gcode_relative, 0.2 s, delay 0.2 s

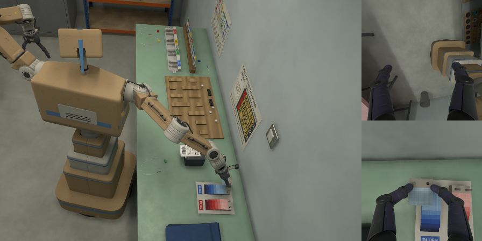R -173 -833 78, 9 -49 -87, -98 -19 0, 37, tips 0 -27 146, 0 27 147. L 289 413 235, 0 0 -100, 0 -100 0, 126, tips 0 75 146, 0 -74 147. Base. Camera -978 -474 1528, 62 -2 -79, 16 -98 15

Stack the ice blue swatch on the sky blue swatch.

T1 G91 G1 X-6.8 Y1.8 Z-5.8 A0.0 B0.0 C0.0 S22.3
